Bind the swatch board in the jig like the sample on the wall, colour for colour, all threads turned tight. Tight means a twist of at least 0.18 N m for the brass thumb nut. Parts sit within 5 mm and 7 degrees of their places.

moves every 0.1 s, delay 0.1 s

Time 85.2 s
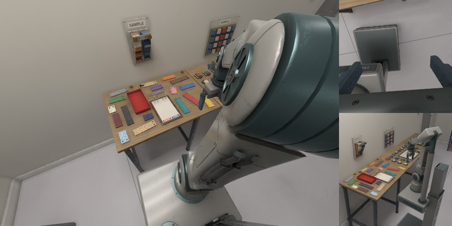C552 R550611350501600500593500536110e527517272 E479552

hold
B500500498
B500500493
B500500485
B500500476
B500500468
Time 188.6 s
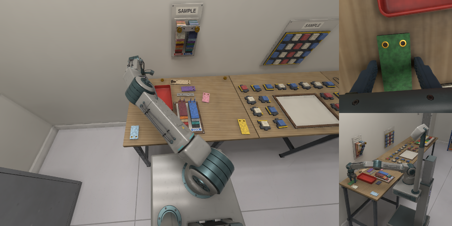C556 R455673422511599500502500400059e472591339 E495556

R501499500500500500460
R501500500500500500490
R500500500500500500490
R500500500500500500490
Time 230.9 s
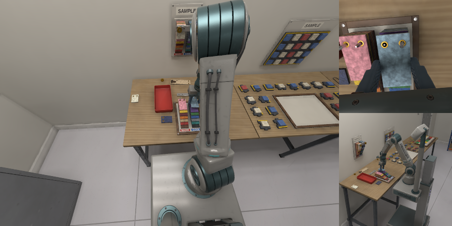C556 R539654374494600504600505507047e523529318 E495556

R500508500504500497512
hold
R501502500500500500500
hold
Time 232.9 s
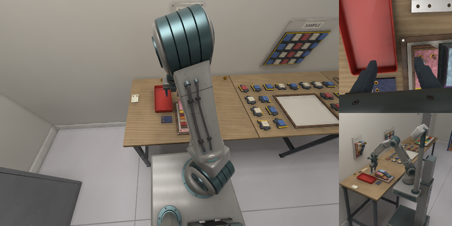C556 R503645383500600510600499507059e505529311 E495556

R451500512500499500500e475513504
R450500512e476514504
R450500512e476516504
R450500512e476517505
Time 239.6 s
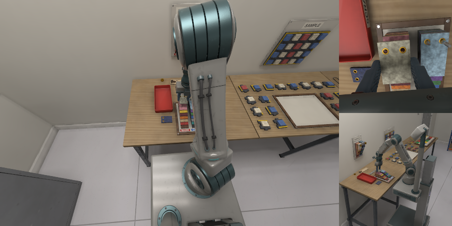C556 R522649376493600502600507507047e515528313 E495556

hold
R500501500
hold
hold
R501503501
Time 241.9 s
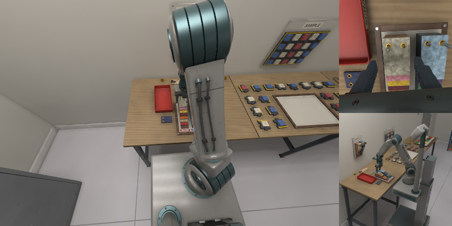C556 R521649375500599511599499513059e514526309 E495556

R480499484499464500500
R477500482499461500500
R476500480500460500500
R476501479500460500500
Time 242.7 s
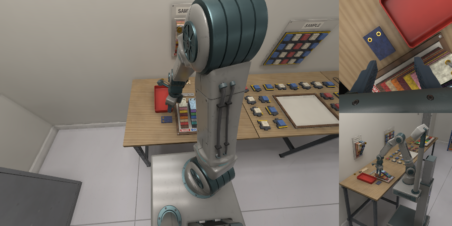C556 R503650360491600504536499593059e520522303 E495556

R487525489499473500500
R492517493500483500500
R497508496
R498503498500498500500
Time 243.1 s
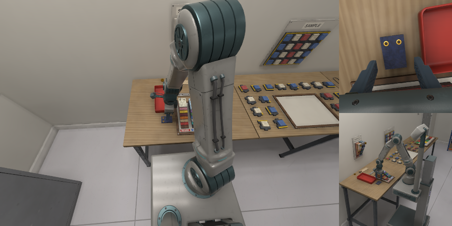C556 R497659355490600499497501600059e517526310 E495556

R500500500
hold
hold
R500500500
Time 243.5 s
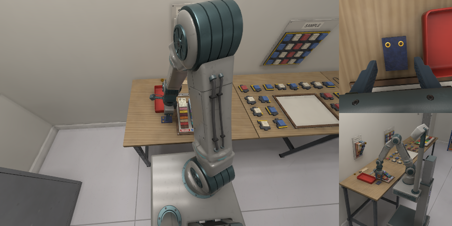C556 R497660355490600499495501600059e516526311 E495556

R500505500
R500514500
R501521500
R501523501
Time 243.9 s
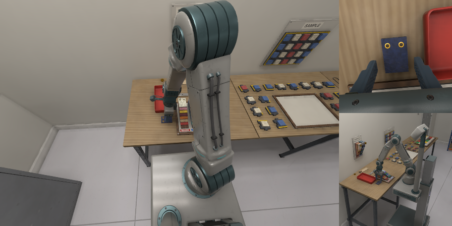C556 R497665355490600499495501600059e516529315 E495556

R500520500
R500516500
R500510500
R500506500
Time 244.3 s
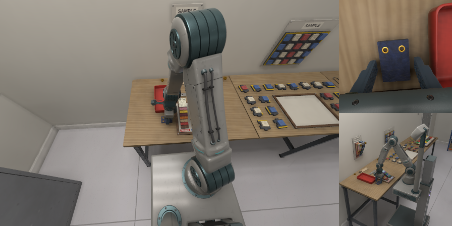C556 R497672355490600499495501600059e515532321 E495556

hold
hold
hold
R500500500500500500460
R500500500500499500460
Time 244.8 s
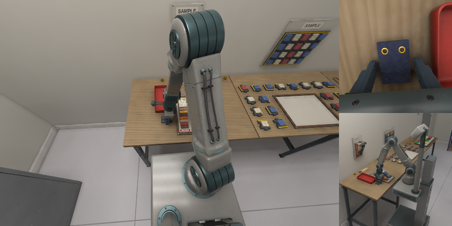C556 R497673355490600499495501600059e515533322 E495556

R500500500500499500460
R500500500500500500490
R500500500500500500490
R500500500500500500490
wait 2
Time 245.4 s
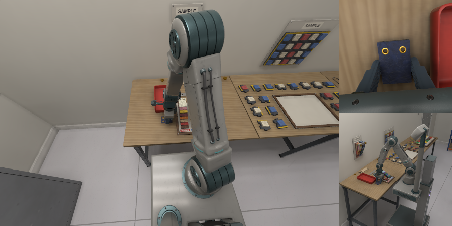C556 R497673355490600499494501600047e515533322 E495556

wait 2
R500492500
R501483500500501500500
R504470501500504500500
R508459504500509500500
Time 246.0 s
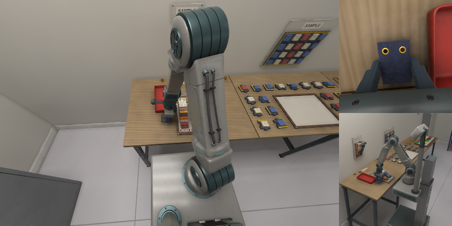C556 R497666355490600499497500600047e516529316 E495556

R517452509500519500500
R526452514499529500500
R534459518499536500500
R538469520498539500500
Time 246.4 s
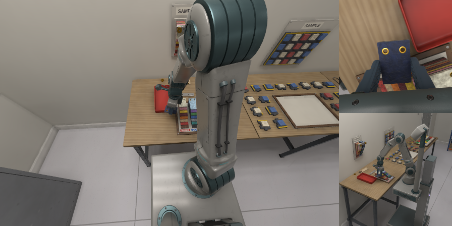C556 R505649359490600502528501596047e520523304 E495556

R540483521497541500500
R541494522497541500500e500504509
R541499522497540500500e497506515
R540500521496540501500e497507518
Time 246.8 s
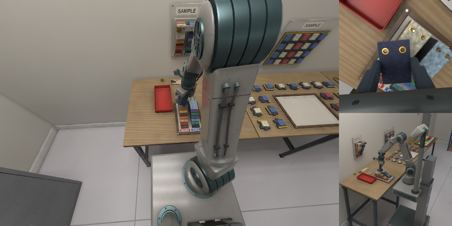C556 R524642369492600503581504559047e523522304 E495556

R537502519496538501500
R532506517496535501500
R523509512497526500500
R514511507498517500500
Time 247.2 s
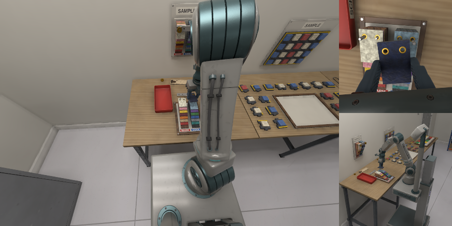C556 R537644376492600502599507513047e522526313 E495556

R506509503
R502507501500502500500
R500505500
R500505500
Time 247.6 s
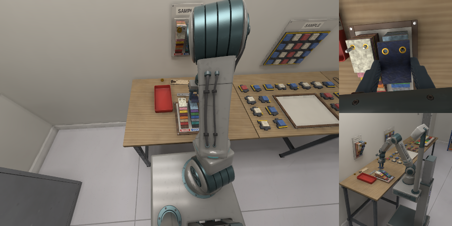C556 R539647377492600502600507506047e522528316 E495556

R500505500
R500505499
hold
hold
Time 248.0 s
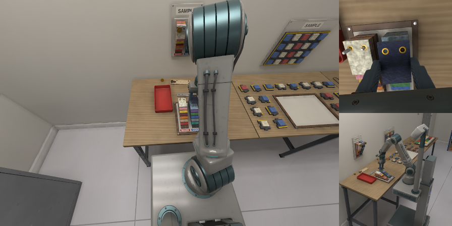C556 R539649377493600501600507506047e522528317 E495556

hold
R501503501
R501507502
R501511502
R501512502501500499500
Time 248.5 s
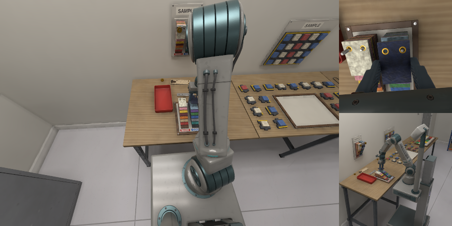C556 R539650377492600501600508506047e522529318 E495556

R500513501504500496500
R500512500508500493500
R499509500
R499504500503501498512
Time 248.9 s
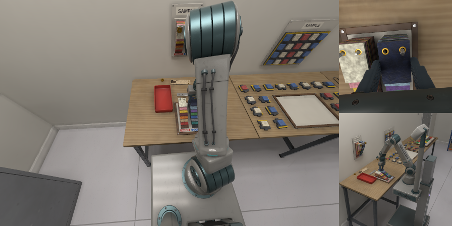C556 R539656377499600509600501507047e520529318 E495556

R500502500
hold
hold
hold
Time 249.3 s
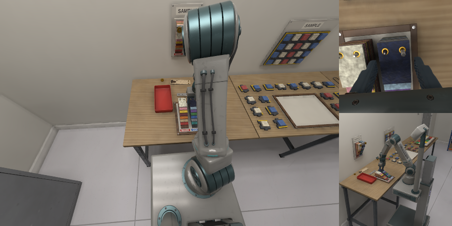C556 R539656377499599510600500506059e520529318 E495556

hold
R500493500
R500485500500499500500
R499476502500496500500
R499473505499491500500
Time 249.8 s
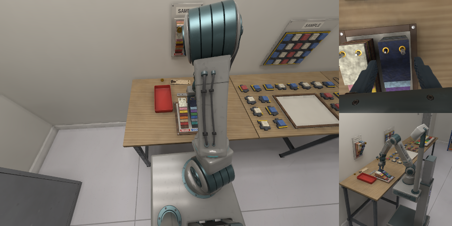C556 R539654377499599510600500507059e520528316 E495556

R496480512498481499500
R494490519498472499481
R492498525498465499500
R492500528498462499500e502512522
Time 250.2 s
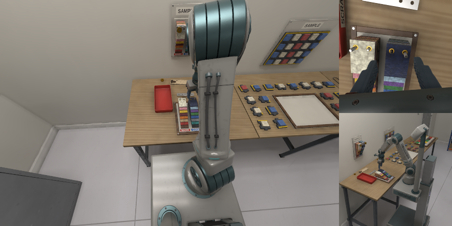C556 R537645382498600508595500532044e522527314 E495556

R492501529498460498500
R491502529498460498500
R491509530499460498500
R492517529499461498500
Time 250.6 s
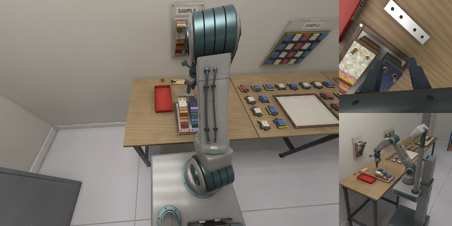C556 R534646394497600502563500578040e523532324 E495556

R493527527499462498500
R494531524500466498500
R496527517501475498500
R497518510501484499500
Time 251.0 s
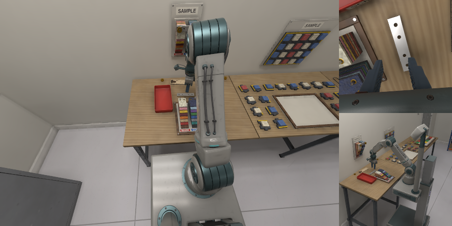C556 R531657406499600499509501600040e525544338 E495556

R498508505500492500500
hold
hold
hold
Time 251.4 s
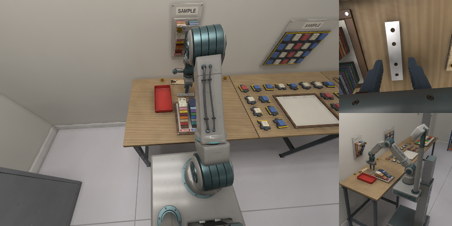C556 R530661408500600499498501600040e526546340 E495556

hold
hold
R500509500
R500518500
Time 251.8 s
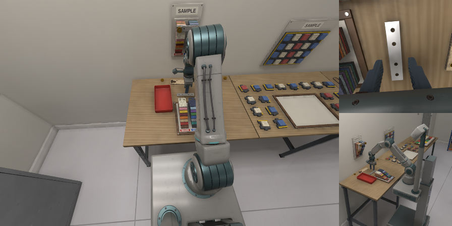C556 R530662408500600500498500600040e526546341 E495556

R500523500e495511509
R500522500e495511509
R500518499e498509507
R501514500e500507505
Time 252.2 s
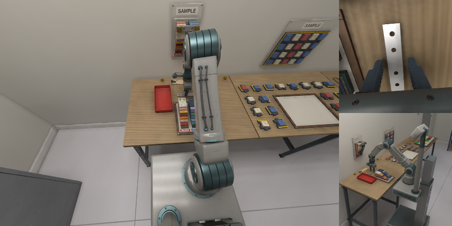C556 R530670408500600499498501600040e524550344 E495556

R500508500e500504503
R499504500e500502502
hold
hold
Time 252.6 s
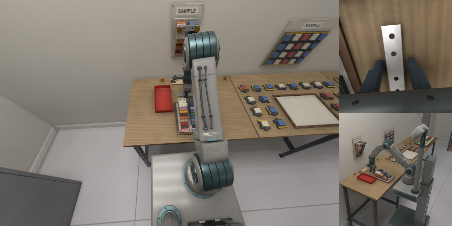C556 R530673408500600499498501600040e524552345 E495556

R500500500501500500460
hold
R500500500500500500500
hold
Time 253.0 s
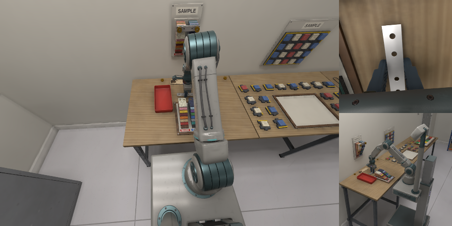C556 R530673408500600500498500600025e524552345 E495556

hold
hold
R500495500
R500490500
R500481499
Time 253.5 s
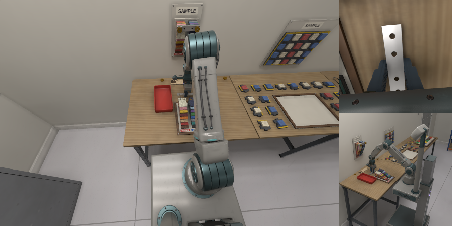C556 R530672408500600500498500600025e524552345 E495556

R500473497
R500466491499499500500
R500464484499499501500
R500463475498499501500
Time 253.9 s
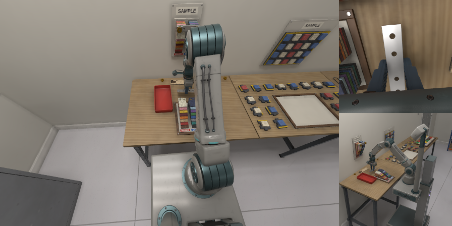C556 R530660405500600499498501600025e525546340 E495556

R500463468498498502500
R500468464498498502500
R500475463498498502500
R499487469498498502500
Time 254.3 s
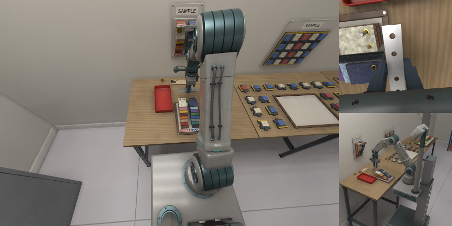C556 R530646392497600497496503600025e527534326 E495556

R499498476498498502500
R500506485498499501500
R501507492
R500504496
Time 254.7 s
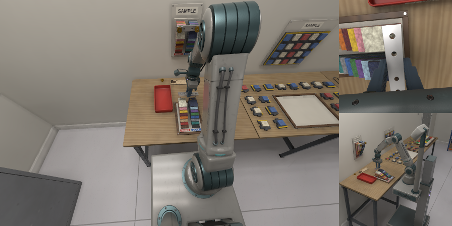C556 R530646383495600495493505600025e529529319 E495556

R500502499
hold
hold
R500502500
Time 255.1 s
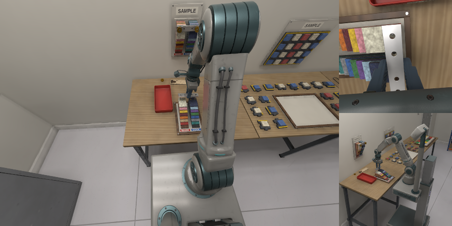C556 R530647383495600495493505600025e529529320 E495556

R500504500
R500506500
R501507500
R500508500
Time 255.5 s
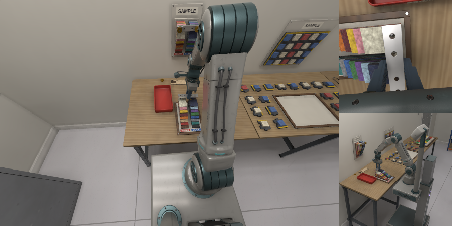C556 R530648383495600495493505600025e529530320 E495556

R500507500
R500504500
hold
hold
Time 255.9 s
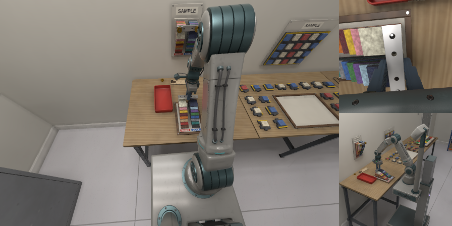C556 R530651382495600495493505600025e529531322 E495556

R500501501
R501503502
R501507502
R501510502501500500500
R501509502503500497500
